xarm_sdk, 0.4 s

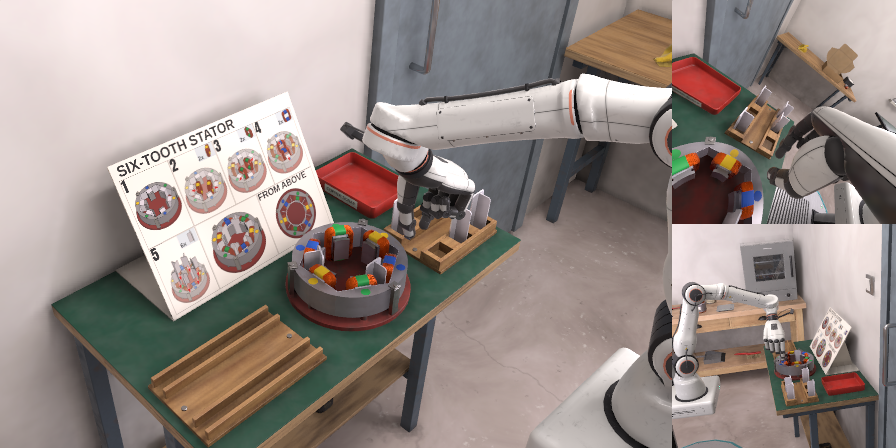R 548 56 137, 0 2 -100, 0 -100 -2, 5, tips 29 45 177, 30 87 178, 8 57 91, -14 53 84, -30 54 77. Base. Camera -103 924 961, 56 -56 -61, -68 -73 4
arm.set_servo_cartesian([547.7, 56.1, 137.4, -178.7, 0.0, 0.1])
arm.set_gripper_position(33)
arm.move_thumb(28.8, 45.4, 176.8)
arm.move_index(30.1, 86.8, 178.3)
arm.move_middle(7.5, 57.3, 91.1)
arm.move_ring(-13.9, 53.5, 84.2)
arm.move_little(-30.0, 53.7, 77.3)
base.move(0.0, 0.0, 0.0)

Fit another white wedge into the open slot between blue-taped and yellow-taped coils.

arm.set_servo_cartesian([551.8, -52.8, 137.4, -179.9, 0.0, 1.2])
arm.move_thumb(29.0, 45.4, 176.8)
arm.move_index(30.2, 86.7, 178.3)
arm.move_middle(7.5, 57.3, 91.0)
arm.move_ring(-14.4, 53.6, 83.7)
arm.move_little(-29.7, 54.0, 78.5)
base.move(0.0, 0.1, 0.0)
